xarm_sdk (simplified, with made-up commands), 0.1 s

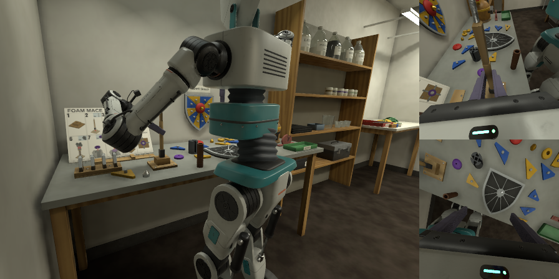R 294 -229 1077, 0 0 -100, 0 -100 0, 128. L 428 135 932, -6 -82 -57, -100 8 0, 18. Base. Camera -383 644 1100, 67 -71 -21, -72 -69 3
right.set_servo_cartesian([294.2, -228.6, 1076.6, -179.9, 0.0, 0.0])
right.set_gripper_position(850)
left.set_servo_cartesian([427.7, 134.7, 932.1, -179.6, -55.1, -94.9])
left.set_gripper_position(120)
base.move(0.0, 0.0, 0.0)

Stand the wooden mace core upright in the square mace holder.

left.set_servo_cartesian([427.6, 134.7, 927.1, -179.5, -55.1, -94.9])
left.set_gripper_position(73)
base.move(-0.1, 0.0, 0.0)
